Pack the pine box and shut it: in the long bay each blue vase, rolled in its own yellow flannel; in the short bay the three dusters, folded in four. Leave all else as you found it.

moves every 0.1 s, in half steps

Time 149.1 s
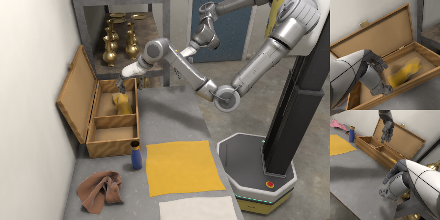C537 R521651520498598481406492467007t516534634i516568635m507547580r489544571e567602625 L463638473495598520599502513056t513485634i525413636m506413635r489413631e563636446

L561490452511502503500
L563492452511500503500
L564492453511500503500
L569492452511500503500
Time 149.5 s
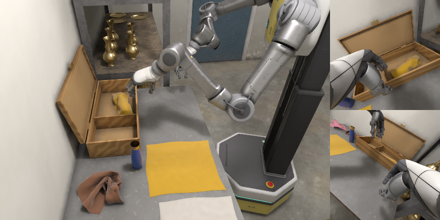C537 R521651520498598481406491467007t516534634i516568635m507547580r489544571e567602626 L476637463492595529599505513056t513485634i525413636m506413635r489413631e575642439

L571494452513500506500
L573496453513502506500
L570498456511502503500
L564498461510500503500
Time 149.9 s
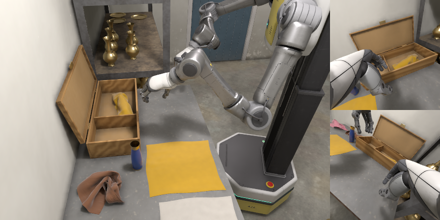C537 R521651520498598481406491467007t516534634i516568635m507547580r489544571e567602626 L491636453488592537599508513056t513485634i525413636m506413635r489413631e590647433

L548498473508500502500
L530498484
L514498494
L506498500
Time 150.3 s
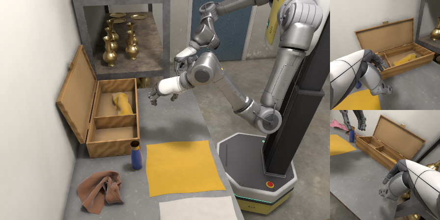C537 R521651520498598481406491467007t516534634i516568635m507547580r489544571e567602626 L497636449486590541599509513056t513485634i525413636m506413635r489413631e597649431

hold
hold
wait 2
R503498505 L502498501 B500500501
R503498511500502500500 B500501503
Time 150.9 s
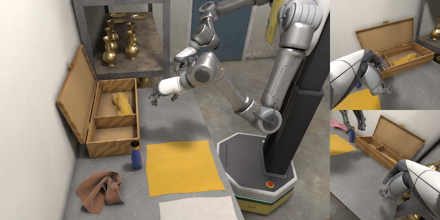C537 R521651520498598481406491467007t516534634i516568635m507547580r489544571e567602626 L498636448487590541599508513056t513485634i525413636m506413635r489413631e597649431

R506498516 B501503505
R506498521500504500500 B501504507
R506498527500504500500 B501504510
R508500536500504500500 B502505513
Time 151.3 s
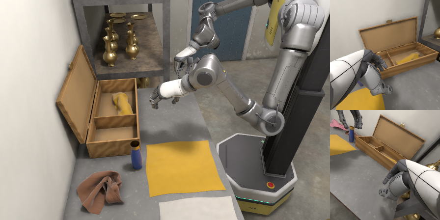C537 R521651521498598481406491467007t516534634i516568635m507547580r489544571e566602626 L499636443486590540598508516056t513485634i525413636m506413635r489413631e599649428

R511498541500506500500 B502507515
R509500545500508500500 B502508516
R511500547500508500500e520494537 B502508518
R511498553500508500500 B502508519
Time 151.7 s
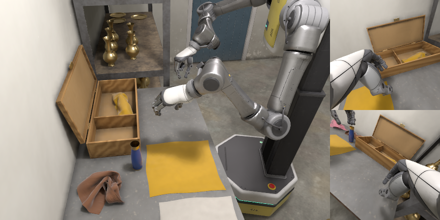C537 R521651521498598480406491468007t516534634i516568635m507547580r489544571e564602627 L502636432484590539598508520056t513485634i525413636m506413635r489413631e602648423

R512498558500508500500 B502509521
R513498560500508500500 B503510522
R513500560500508500500 B503510523
R513500560500510500500e529490549 B503510523
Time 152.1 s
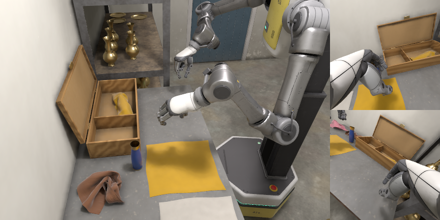C537 R521651521498598480406491467007t516534634i516568635m507547580r489544571e562602627 L506636418481590538596508527056t513485634i525413636m506413635r489413631e606648416

R514500563500510500500 B503511524
R514498565502510501500 B503511524
R512498562502508499500 B503511523
R512498562500508500500 B503510523
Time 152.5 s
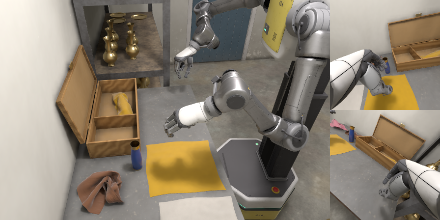C537 R522651521498598481406491467007t516534634i516568635m507547580r489544571e559600627 L511636405479590537594509533056t513485634i525413636m506413635r489413631e612649409

R512498562500510500500 B503510523
R514500558500510500500e533486543 B502510522
R513500554500508500500 B502509521
R512500550500506500500 B502508519
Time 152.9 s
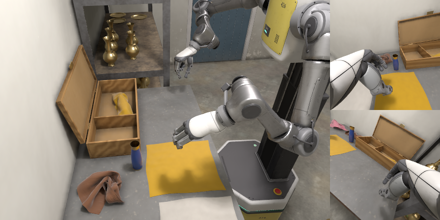C537 R522651520497598480406491467007t516534634i516568635m507547580r489544571e558597627 L518636391476590535591508540056t513485634i525413636m506413635r489413631e618648402

R509498547500506500500 B503508518
R508500544500506500500 B502508516
R507500538500506500500 B502506514
R507498531500506500500 B501505511
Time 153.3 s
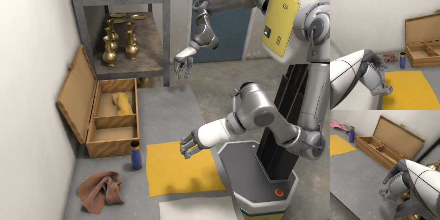C537 R521651520497598480406491467007t516534634i516568635m507547580r489544571e558596627 L523636382475590534590508544056t513485634i525413636m506413635r489413631e622648398

R506496527500504500500 B501504510
R504500522 B501503507
R504500514500502500500 B501502505
hold
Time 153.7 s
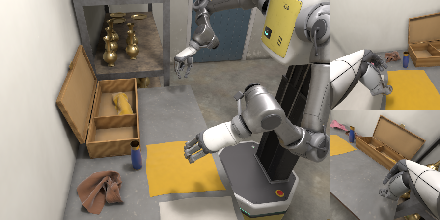C537 R521651520498598480406491467007t516534634i516568635m507547580r489544571e558594627 L525636379474590534589508546056t513485634i525413636m506413635r489413631e624648396

hold
hold
L502498501r500499500
L494502498504500501500t499504500i500496500m500496500r500496500
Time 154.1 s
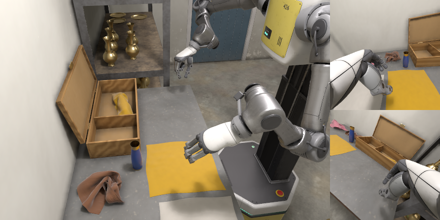C537 R522651521498598480406491467007t516534634i516568635m507547580r489544571e557594627 L525636379474590534589508546056t513485634i525413636m506413635r489412631e625648396

L487506496507498504500t499507500i500493500m500493500r500493500
L473514492512496508500t499509500i500491500m500492500r500492500
L460520488518494510500
L449526489524492511500m500497500
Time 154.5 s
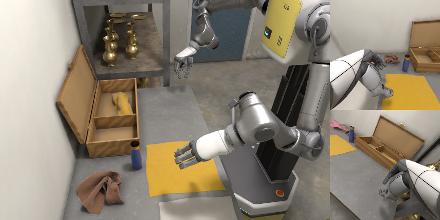C537 R521651520498598480406491467007t516534634i516568635m507547580r489544571e557594627 L517639377468584543587508549074t511494634i525404636m506405635r489404631e621649398

L446530492525490514500
L447532494527488514500
L448532499529490515500
L449534501529490515500
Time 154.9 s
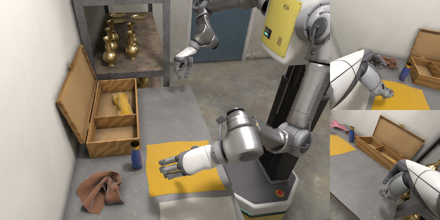C537 R521651520498598480406491467007t516534634i516568635m507547580r489544571e557594627 L505646376457570557583505556075t511494634i525404636m506404635r489404631e615651404

L451534504527488514500
L452536506527488514500
L453534509527490514500
L457536512525490514500
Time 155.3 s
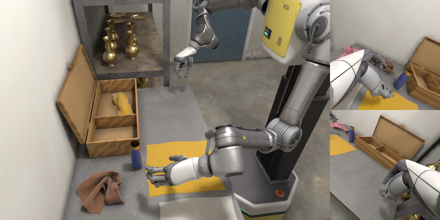C537 R521651521498598480406491467007t516534634i516568635m507547580r489544571e557594627 L494653378446552566578501563075t511494634i525404636m506404635r489404631e609652411

L457536516521492513500e480502525
L460536528517494512500e493502517
L466536538513494512500e503504511
L468536545511494512500e511504505
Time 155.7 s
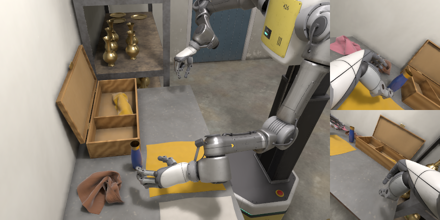C537 R521651521498598480406491467007t516534634i516568635m507547580r489544571e557594627 L485661384439539569575500566075t511494634i525404636m506404635r489404631e607653415

L469534547510494509500e508504500
L467530546506496506500e493500508
L465524546e483498509
L466518542500500500500e480494502
